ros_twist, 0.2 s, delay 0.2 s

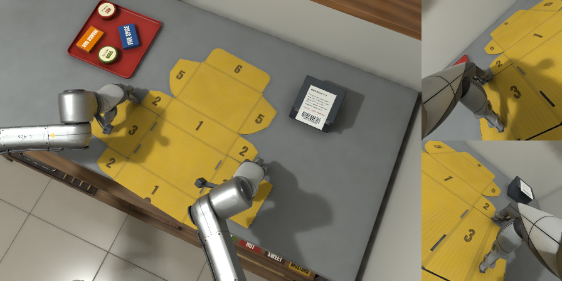R 681 -351 20, -7 1 -100, 99 -12 -7, 104, tips 9 -10 133, 25 113 135, 7 115 135, -11 113 131. L 729 46 20, -6 1 -100, -99 12 7, 104, tips 9 10 133, 25 -113 135, 7 -115 135, -11 -113 131. Base. Camera 327 -431 1253, 33 16 -93, 42 -91 -1

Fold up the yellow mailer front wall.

right_twist: {linear: {x: -0.089, y: 0.062, z: 0.004}, angular: {x: 0.02, y: 0.00, z: 0.14}}
right_gripper: {position: 0.104}
right_thumb: {thumb_x: 0.000, thumb_y: 0.000, thumb_z: 0.000}
right_index: {index_x: 0.000, index_y: 0.000, index_z: 0.000}
right_middle: {middle_x: -0.003, middle_y: -0.006, middle_z: 0.004}
right_ring: {ring_x: 0.000, ring_y: 0.000, ring_z: 0.000}
left_twist: {linear: {x: -0.143, y: 0.063, z: 0.001}, angular: {x: -0.01, y: 0.02, z: 0.15}}
left_gripper: {position: 0.104}
left_thumb: {thumb_x: 0.000, thumb_y: 0.000, thumb_z: 0.000}
left_index: {index_x: 0.000, index_y: 0.000, index_z: 0.000}
left_middle: {middle_x: -0.001, middle_y: 0.005, middle_z: -0.002}
left_ring: {ring_x: 0.000, ring_y: 0.000, ring_z: 0.000}
cmd_vel: {linear: {x: 0.000, y: 0.000}, angular: {z: 0.00}}
